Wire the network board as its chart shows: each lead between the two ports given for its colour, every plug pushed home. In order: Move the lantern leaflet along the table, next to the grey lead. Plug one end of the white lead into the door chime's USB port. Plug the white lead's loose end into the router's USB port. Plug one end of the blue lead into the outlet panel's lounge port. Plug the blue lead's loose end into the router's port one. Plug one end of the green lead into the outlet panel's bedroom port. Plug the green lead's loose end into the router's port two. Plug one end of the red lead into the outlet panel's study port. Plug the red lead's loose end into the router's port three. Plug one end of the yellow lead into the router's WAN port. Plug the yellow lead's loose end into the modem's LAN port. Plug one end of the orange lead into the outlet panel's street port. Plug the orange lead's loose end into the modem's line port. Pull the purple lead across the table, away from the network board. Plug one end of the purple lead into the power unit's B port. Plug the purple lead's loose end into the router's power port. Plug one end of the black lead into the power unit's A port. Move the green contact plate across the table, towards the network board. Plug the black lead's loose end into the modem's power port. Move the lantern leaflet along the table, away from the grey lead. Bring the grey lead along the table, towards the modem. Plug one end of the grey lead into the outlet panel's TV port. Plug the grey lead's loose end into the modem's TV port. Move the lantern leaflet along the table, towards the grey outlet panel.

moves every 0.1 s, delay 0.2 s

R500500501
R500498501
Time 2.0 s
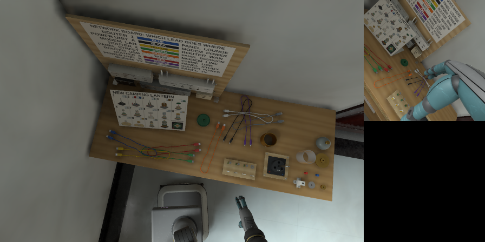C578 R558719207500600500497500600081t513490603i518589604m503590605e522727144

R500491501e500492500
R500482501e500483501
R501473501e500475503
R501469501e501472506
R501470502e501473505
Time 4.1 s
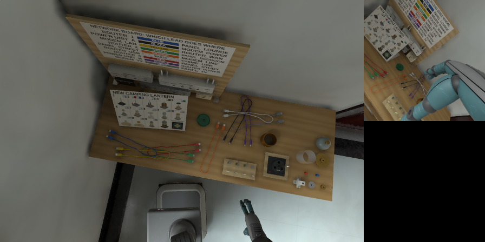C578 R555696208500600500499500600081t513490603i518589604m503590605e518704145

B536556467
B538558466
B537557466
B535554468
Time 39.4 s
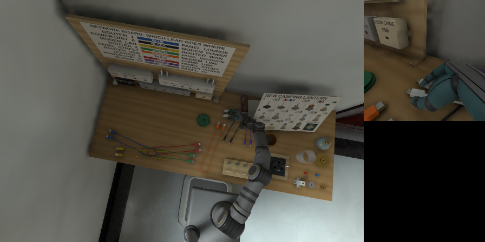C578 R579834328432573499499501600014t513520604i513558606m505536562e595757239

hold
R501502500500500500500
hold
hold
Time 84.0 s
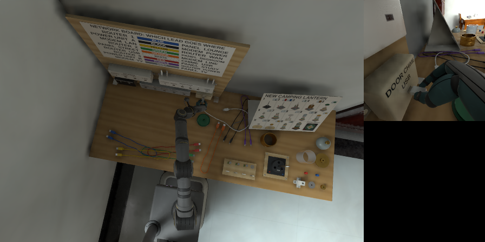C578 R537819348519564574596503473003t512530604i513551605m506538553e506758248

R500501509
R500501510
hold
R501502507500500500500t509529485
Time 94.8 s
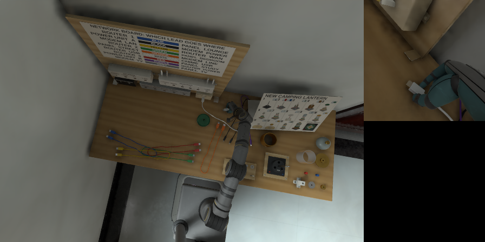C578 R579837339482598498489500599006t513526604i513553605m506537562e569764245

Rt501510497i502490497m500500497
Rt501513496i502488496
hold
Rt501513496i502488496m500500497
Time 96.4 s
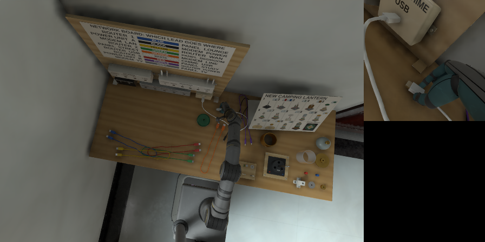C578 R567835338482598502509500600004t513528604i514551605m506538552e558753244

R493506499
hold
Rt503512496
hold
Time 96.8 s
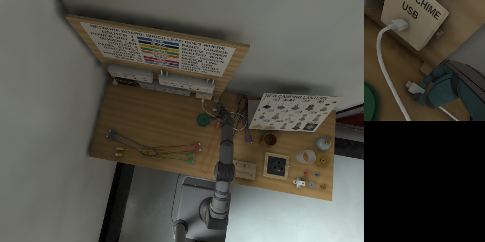C578 R561836338482598503519500598004t513528604i514551605m506538552e553751244

hold
hold
hold
hold
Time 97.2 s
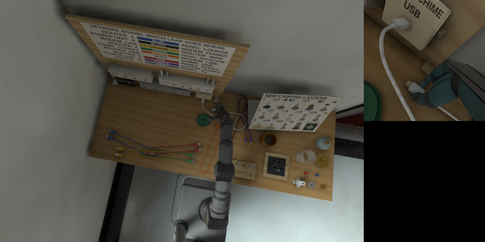C578 R561836338483598503519500598004t514528604i514551605m506538552e552751244

hold
hold
Rt500506498i500494498
Rt499500500i500499500
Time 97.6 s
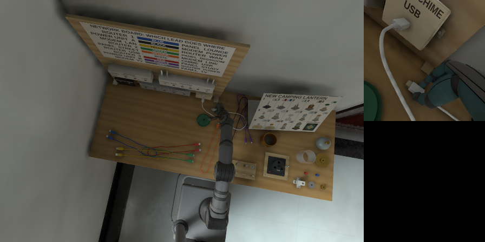C578 R561836338483598503519500598004t514528604i514551605m506538552e552751244

Rt500499500i500501500
Rt500499500i500502500
Rt501498500i501502500
Rt501497500i501503500
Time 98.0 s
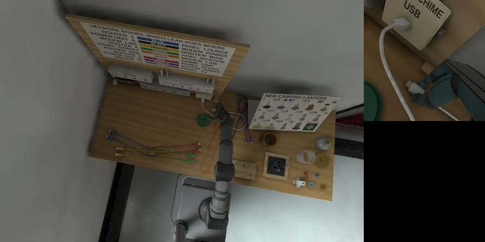C578 R561836338483598503519500598007t514526604i513553605m506538552e552751244

Rt500495500i500505500m500499504
Rm500499505
Rt499497500i499503500m499500506
Rm499500505
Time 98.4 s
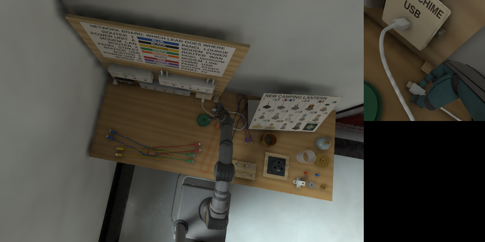C578 R561836338483598503519500598012t514522604i514557605m506537554e552751244

Rt499499500i499501500m500500505
Rm500500502
R501496500m500500502
R501491500
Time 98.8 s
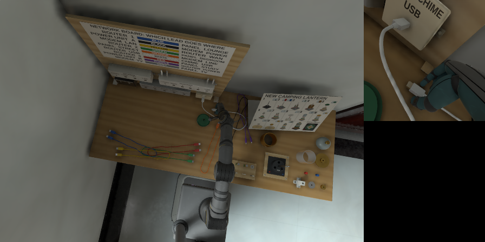C578 R561836338483598503519500598015t513520604i513559605m505537561e552751244

R500485500
R500482500
R500484500
R501489500
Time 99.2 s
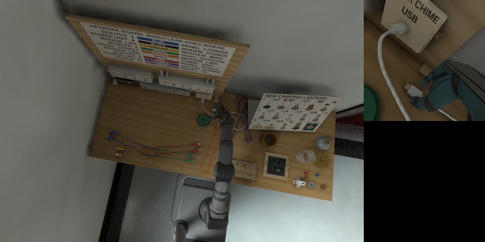C578 R561833338482598503519500598015t513520604i513559605m505537562e552750243

hold
hold
hold
R506500499501500507500
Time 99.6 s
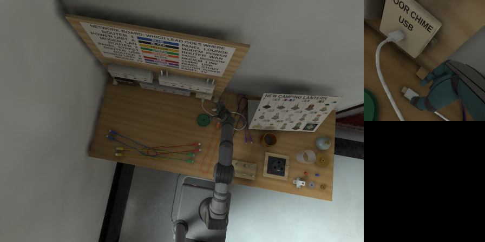C578 R561830338482598503519500598015t513520604i513559605m505537562e551749242

R511500498503500515500t500504499i500495499
R517499497504500521500t500501500i500498500
R518498497505500524500t500504499i500496499e544509494
R517497497505499524500t500508498i501492498m500500498
R517498497505499525500t500499501i500501501m500500501
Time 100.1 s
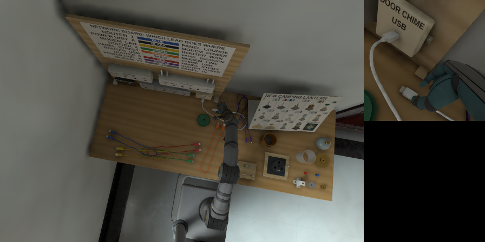C578 R563830338471595505519500598012t513522604i513557605m505537562e559749241

R517498497505499525500i500503501m500500501
R518499497504500525500
R517499497504500524500
R516499497504500523500
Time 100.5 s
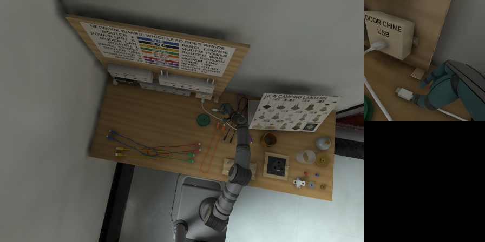C578 R568829337446583510518500598011t513523604i513556605m505536562e572754240

R512499498503500516500
R507499499502500509500
hold
hold
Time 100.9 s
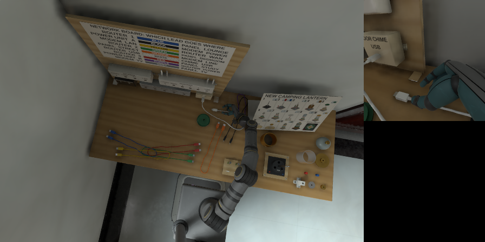C578 R572828336426566513518500598013t513521605i513557605m505537563e580762238

hold
R487506502500499500500
R475512504500498500500
R468517506500497500500
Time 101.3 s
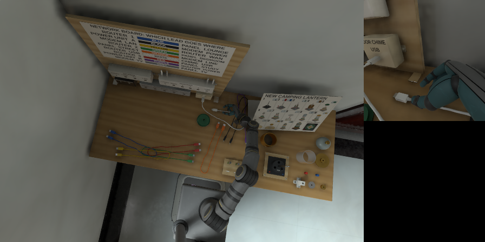C578 R573828336425564514518500598013t513521605i513557605m505537563e581764238

R473518505500497500500
R482517503
R490516501
hold
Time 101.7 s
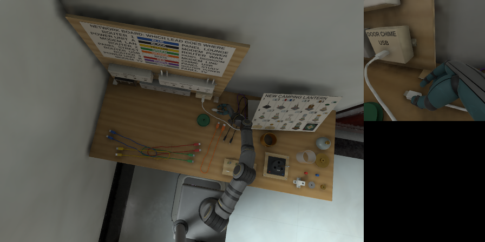C578 R564833337424564512515500599013t513521605i513557605m505537563e579766240

R499505500
hold
hold
R501501500
hold
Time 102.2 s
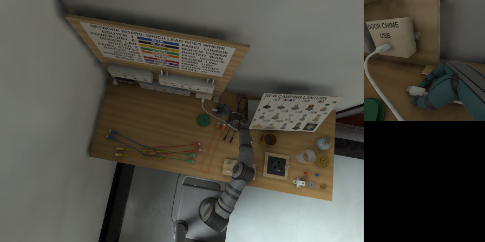C578 R562837338424564511515500599013t514521605i513557605m505537563e579768241

Rt499500499
R500501500
Rt498500499i499501500
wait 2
Rt499501500i500498500
Rt499503500i500496500
hold
Rt500503501i500495500
Rt499503501i500495500
Rt499504500i500495500
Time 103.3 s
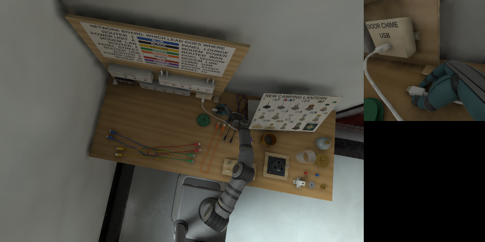C578 R562837338424564511515500599011t513522604i513555605m505537563e579769242

Rt499505500i500494500
Ri500499500
Rt500508498i501492497m500500499
Rt500515495i502486494m500500497
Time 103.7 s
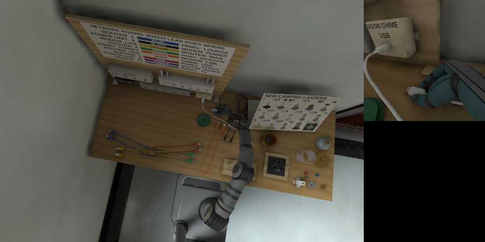C578 R562837338424564511515500599006t514525605i513551606m505537563e579769242

Rt501520492i503480491
Ri504482492m500500497
Ri501481492m500500497
Ri494482492
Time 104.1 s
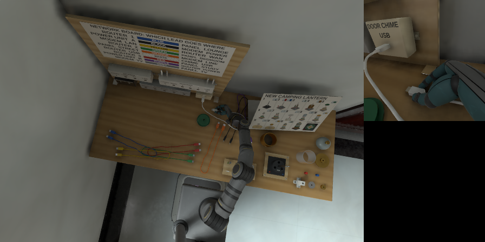C578 R562837338424564511515500599004t514526605i515549605m505537560e579769242

R500499500t504518493i492482491m500500497
R501488501
R501472500t505518494i502480492m500500497
R501451495t503513496i502487495
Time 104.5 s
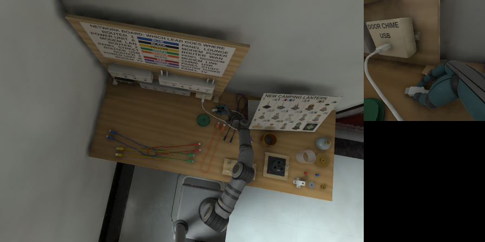C578 R562837338424564511515500599003t513528604i515550606m505537557e579769242

R500439487t501509498i501491497m500500498
R499433477t499509498m500501498
R497434469t500511497i502489497
R494437462t500514496i502487496
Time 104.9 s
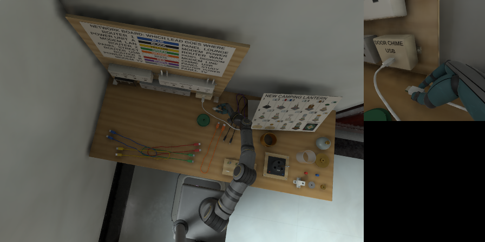C578 R562825337424564511515500599004t516526605i513550605m505537554e578759239

R491441457t501515495i503485494
R487446458500502500500t500517494i503483493
R484452464499506499500t501518493i504481492
R482466484499513499500t501519493
